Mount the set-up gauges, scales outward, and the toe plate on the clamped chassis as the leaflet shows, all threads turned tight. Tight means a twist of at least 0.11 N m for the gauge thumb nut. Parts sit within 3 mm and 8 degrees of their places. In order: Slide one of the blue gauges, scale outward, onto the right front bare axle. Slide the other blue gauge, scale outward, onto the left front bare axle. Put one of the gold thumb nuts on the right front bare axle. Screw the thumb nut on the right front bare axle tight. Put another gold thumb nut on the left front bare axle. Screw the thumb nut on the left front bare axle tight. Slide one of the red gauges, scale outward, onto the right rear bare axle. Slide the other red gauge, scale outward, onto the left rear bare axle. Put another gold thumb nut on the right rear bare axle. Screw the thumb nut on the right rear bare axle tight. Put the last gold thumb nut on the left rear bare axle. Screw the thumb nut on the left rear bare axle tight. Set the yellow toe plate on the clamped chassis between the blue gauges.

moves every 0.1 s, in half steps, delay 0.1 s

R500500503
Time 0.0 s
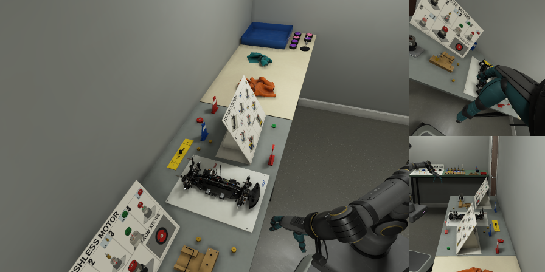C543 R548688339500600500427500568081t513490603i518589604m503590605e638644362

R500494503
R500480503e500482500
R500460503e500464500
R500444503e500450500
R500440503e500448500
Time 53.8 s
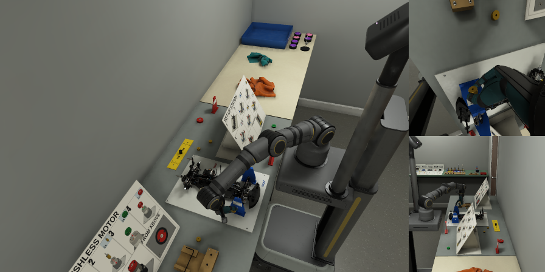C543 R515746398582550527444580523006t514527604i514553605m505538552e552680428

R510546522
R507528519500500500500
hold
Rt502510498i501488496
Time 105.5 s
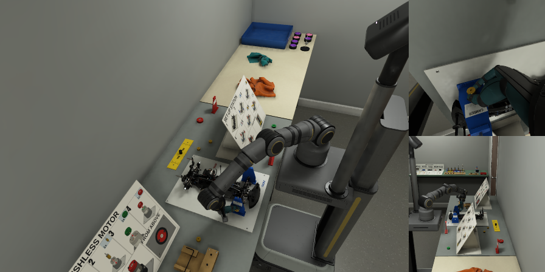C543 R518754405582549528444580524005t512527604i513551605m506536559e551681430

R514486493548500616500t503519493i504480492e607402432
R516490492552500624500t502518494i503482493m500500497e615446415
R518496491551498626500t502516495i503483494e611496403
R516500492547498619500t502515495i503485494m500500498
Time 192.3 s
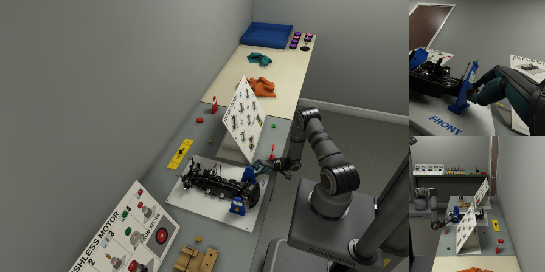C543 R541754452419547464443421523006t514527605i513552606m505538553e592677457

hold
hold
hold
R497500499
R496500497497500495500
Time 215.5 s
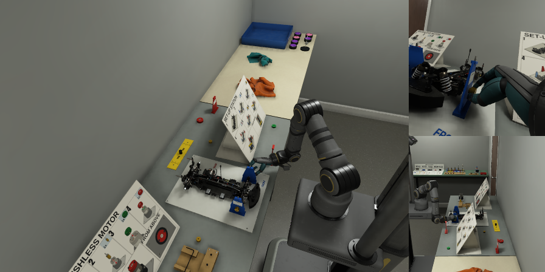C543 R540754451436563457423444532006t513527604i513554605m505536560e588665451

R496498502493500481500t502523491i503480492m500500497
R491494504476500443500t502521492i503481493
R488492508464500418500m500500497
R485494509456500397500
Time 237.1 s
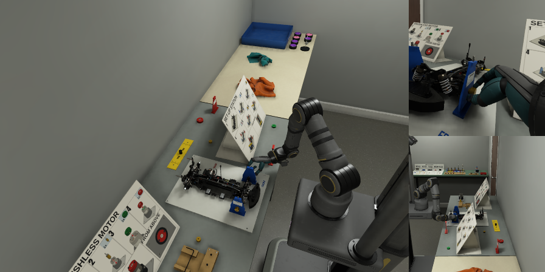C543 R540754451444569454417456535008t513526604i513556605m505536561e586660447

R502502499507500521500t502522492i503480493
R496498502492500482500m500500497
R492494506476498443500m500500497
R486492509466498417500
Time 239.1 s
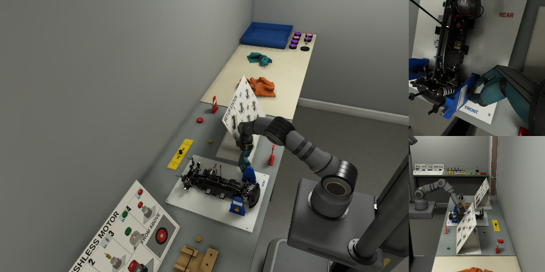C543 R538755452536540416452585520005t514528604i515552604m506537553e558666430

R512494497534500583500i500501500
R514492498544500603500t499499499i500502500
R515492500549500614500t499499499i500502500
R516494497552500621500t500497500i501504500
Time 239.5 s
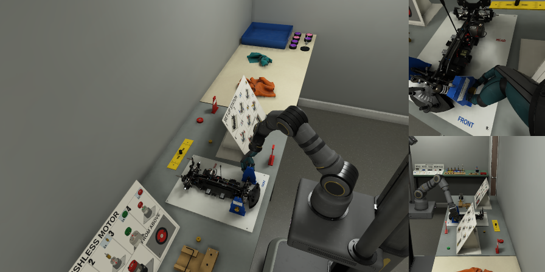C543 R539754452504569428415540534009t514525604i514555605m506537553e573651432

R516498497552502621500t499502501i498504501m499499509
R514502496550502616500t500504499i499498500
R512506497547504606500t500513496i500488497m500500505
R509506496538502586500t499502500i499499500m500501503
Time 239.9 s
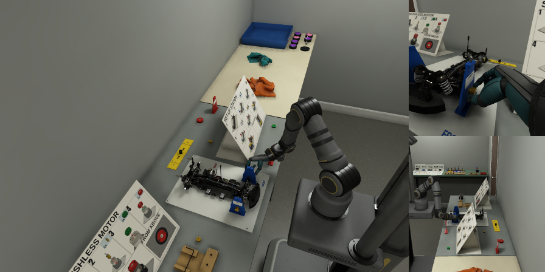C543 R540754451450571451414464535007t513526604i513556605m505536561e585660447

R505506497527502562500t499500500i499501500
R502502499507500521500t500508498i501492498m500500499
R496498502492500482500t501517494i502483495m500500497
R491494504476498443500t502520492i503481493
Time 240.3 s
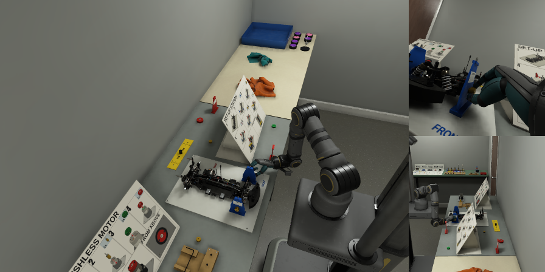C543 R540755451429558460430435530006t513528604i513554604m505537561e587668452

R488494508466498417500t501521492i503481493m500500497
R485496509456498397500t502521492
R485498509452500383500m500500497
R484502508451500375500
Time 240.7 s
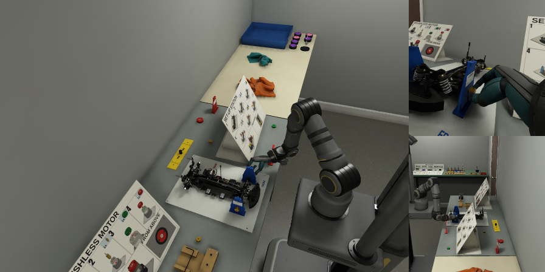C543 R540754452458573447410475536004t513528604i513553604m505537558e582655442

R484506508453502374500
R485510505458502381500m500500498
R488512503462500390500
R492512502469500411500
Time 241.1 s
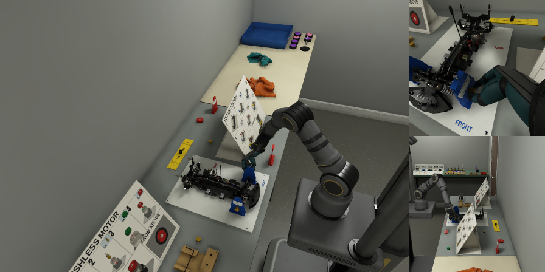C543 R539754452512564424421552532004t513528604i513553604m506537556e569654431

R496512500475500432500m500501498
R499508498485500458500
hold
hold
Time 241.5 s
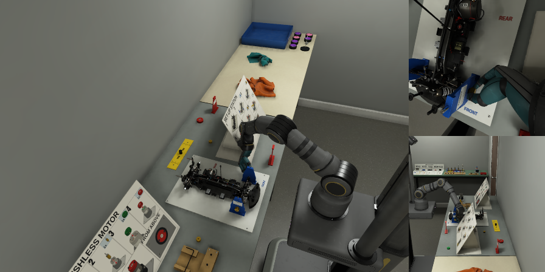C543 R538755452536540416452585520005t513527604i513552604m506538553e559666430

hold
R505502496506500517500t501517494i502487496
R507500497515500537500t501506498i501496499
R510496498525500563500t500499500i500501500
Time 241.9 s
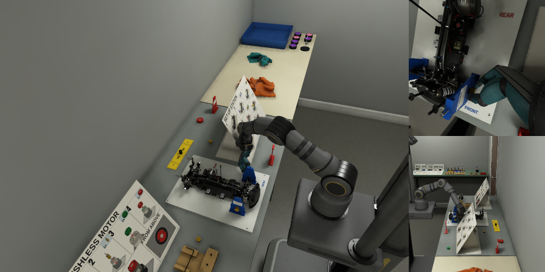C543 R538755452536540416452585520005t513527604i513552604m506538553e559666430

R512494497534500583500i500501500
R514492496544500603500t499499500i500502500
R514492498550500616500t500499500i500502500
R516494497552500621500t500495500i500505500m500500501
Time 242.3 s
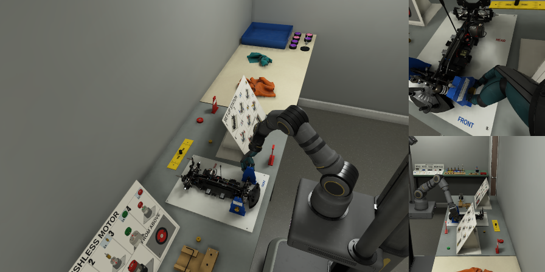C543 R539754452510566426419549533009t513525605i513555605m506538553e570653430

R516498497552500621500t500503500i500503501m500499510
R514502496550502616500t500510498i501494499m500499508
R512506497547502606500t501519494i502484496m500500503
R509506496538502586500t499500500i499498500m500500502
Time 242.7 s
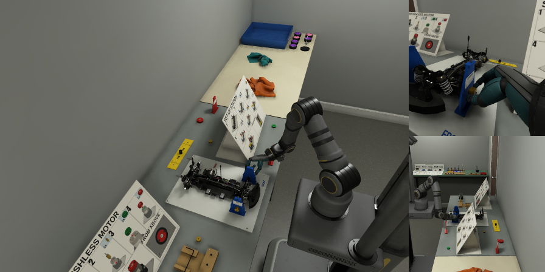C543 R540754451450571451414464535006t514527604i513555605m506537560e585660447

R505506497527502562500t499505499i500497500
R500502500508500523500t500513496i502488497m500500499
R496500502492500482500t501522491i503480492m500500497
R491496504476498443500i503481492
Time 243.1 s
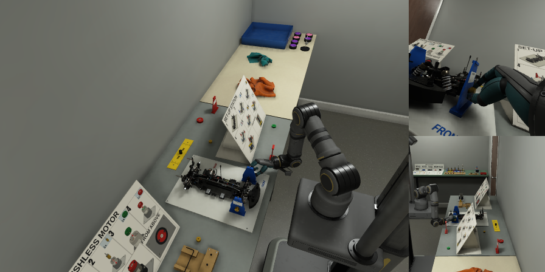C543 R540754451429558460430434529004t514528604i513554605m506537560e588668452

R486494509466498417500t501522491i504480492m500500497
R485496509456498395500
R483498510451500381500m500500497
R482502508450502373500
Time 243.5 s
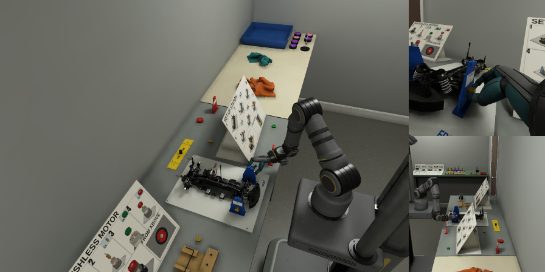C543 R540754452464575444408484537004t514529604i516553605m506537557e581652438

R483506506452502372500
R485510505457500379500m500500498
R487512501462500390500
R493512499469498411500
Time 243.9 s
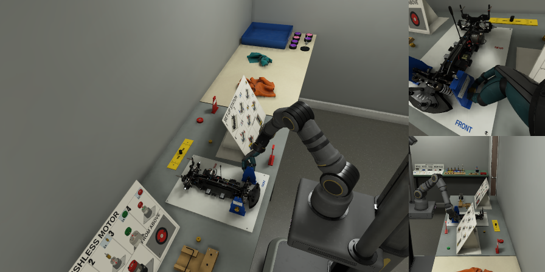C543 R539754452511564424420552532004t514528604i517552604m506537555e570654431

R496512497477500431500t503523490i499484494m500501499
R501508497487498458500
R503506496494500478500
hold
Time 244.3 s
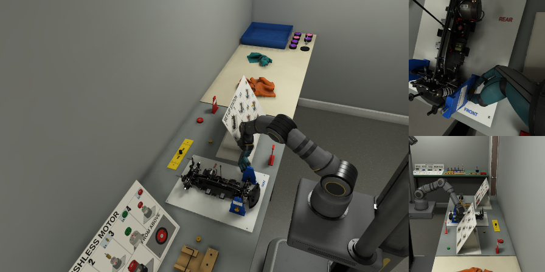C543 R538755452535540416451585520005t512527605i515551604m506537553e559666431

Rt505525490i501485494
hold
R505502497502498499500t505519493i502488496
R505502497507498515500t501507498i501496499
R508498498516500534500t500499500i501500500
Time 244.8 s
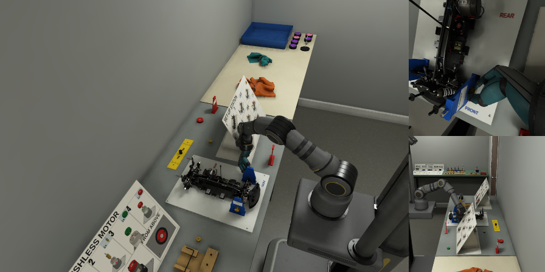C543 R538755452536539415453586519005t512527605i513551604m506538553e559667431

R510494498526500561500t500499500i500501500
R513492499536500582500t500499500i500502500
R513492499544500603500t499499500i500502500
R513492500549502614500t500494499i500505500m500500501
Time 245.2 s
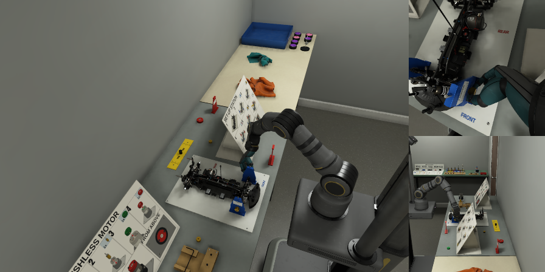C543 R538755452521558421428564529009t512524605i514554604m506538553e566657430

R515494500552502621500t500494500i499507501m500499505
R516498497552502621500t501505500i499502501m499499509
R515502495551502615500t501506500i499496501
R512504497546502604500t501507500i500496500
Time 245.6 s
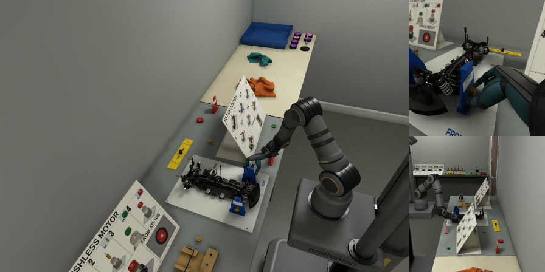C543 R539754451469575442408491538015t512521605i513560605m506536558e582652439

R509506496538502586500i500495500
R505506497527502562500t500504499i500495499
R502502499510500522500t501512496i502488496m500500499
R496498502493500481500t502520492i503480492m500500497
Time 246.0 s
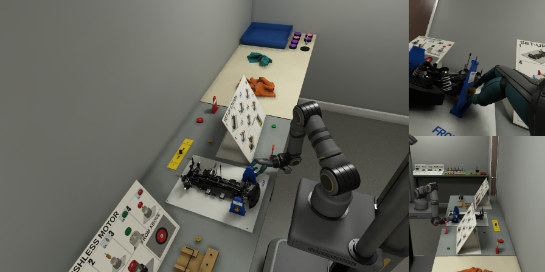C543 R540755451430559460429436530007t513527605i513555606m505537562e589668453

R492494506476498443500t502521491i504479491
R488494508466500417500m500500497
R486494509456500397500t502521491i501480492m500500497
R485496507452500383500t502523491
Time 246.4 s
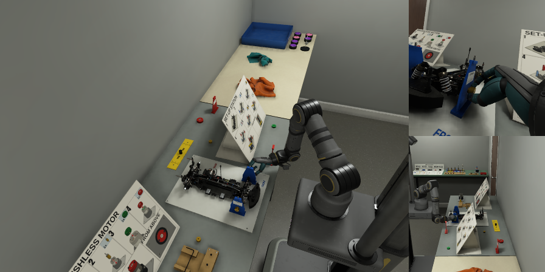C543 R540755452446570453416459535004t513527604i520551604m505537559e586659447

R484502508451500375500i498483493m501500497
R486510509453500374500t505522491
R487514506455500380500
R492518502460500391500i501485494m500500498
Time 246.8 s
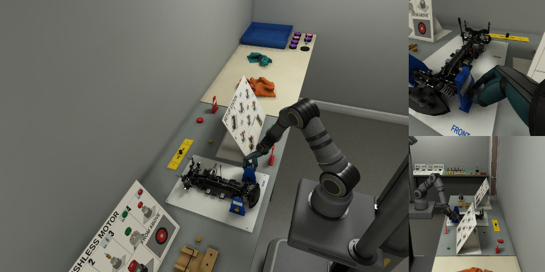C543 R538753452499571429413534535003t512528604i515550603m506537555e575651432

R497518499469500409500
R503516496476498430500t501520492i502485494m500501498
R509514496485498458500
R511510495493500479500
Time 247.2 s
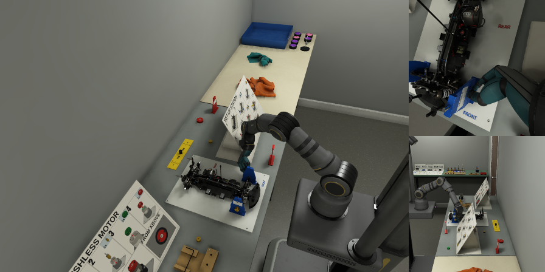C543 R536754453535542416450584521000t516530603i514548603m506537553e559666431

Rt499515494i501490496
Rt498513495i500492497m500500501
Rt498507498i500497500m500500502
Rt498504499i500500501
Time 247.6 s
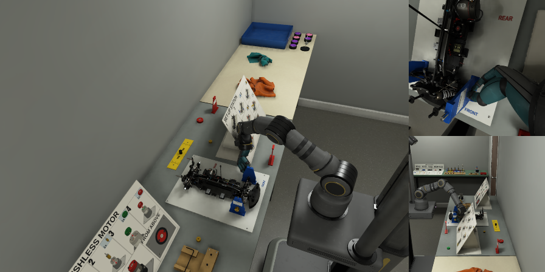C543 R536754453536539415454586520000t516530604i514547603m506538553e559667431

Rt497500499i499503501m500499502
Rt497494500i499509501m499499505
Rt497489500i499511501m499500505
Rt497490501i499510501m500500503
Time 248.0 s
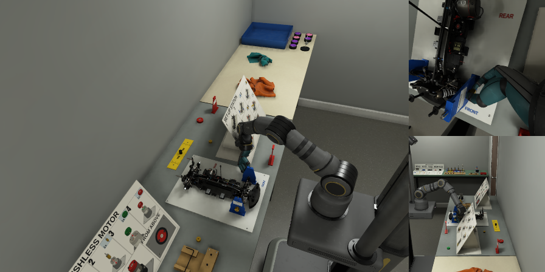C543 R537755452536539415454587520008t515525604i514554604m505536557e559667431

Rt498493501m500500502
Rt499497500i500502500m500500503
Rm500500503
hold
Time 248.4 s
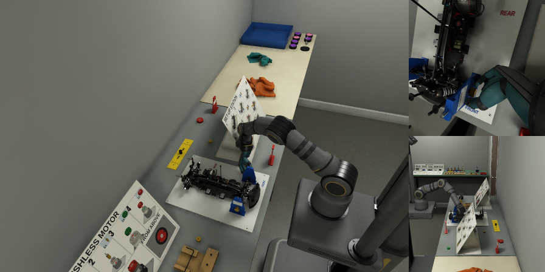C543 R538755452537538415454587520020t513517604i513561605m505537562e559667431

hold
hold
R503498501506500517500t500502500i500498500
R504496500515500537500t500505500i500496500
R508492498525500563500t500501500i500499500
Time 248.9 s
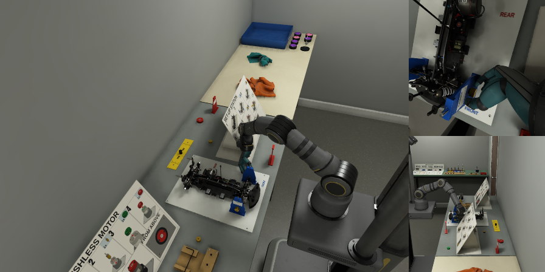C543 R538755452533544417447582522017t513519604i513560605m505537562e561664431

R510490498534500581500t500506499i500495499
R510490498539500592500t500499500i500501500
R511492499540500591500t500500501i500499501
R510496498534500579500t500502501i500498501
